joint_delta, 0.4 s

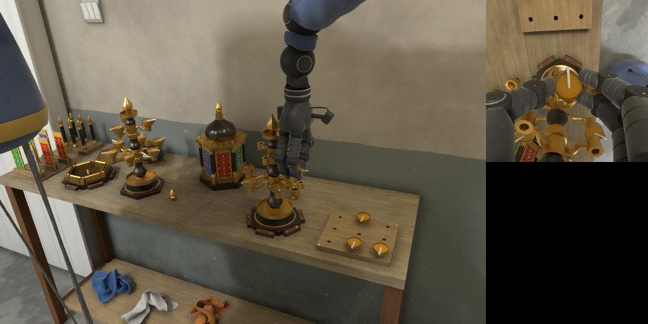R joints 87 48 -112 110 -67 -11 -39, 663 -290 189, 0 0 -100, -99 -17 0, 25, tips 0 -24 176, 15 23 178, -15 23 177. Torso joints 911. Camera -69 -799 643, 65 62 -44, 67 -74 -6

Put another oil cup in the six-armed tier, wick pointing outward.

R495482502466499509486485t500518493i500487495m500485495
